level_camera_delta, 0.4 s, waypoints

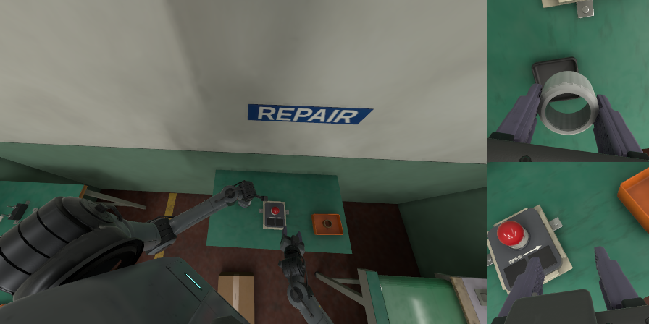R 241 886 7, 25 75 61, 93 0 -38, 60. L 15 896 169, 0 100 0, -38 0 -92, 58. Base. Camera 1004, 0 91 40, 100 0 0

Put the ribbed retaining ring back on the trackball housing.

R548497446497522501500 L594495473500526499491 B500500500
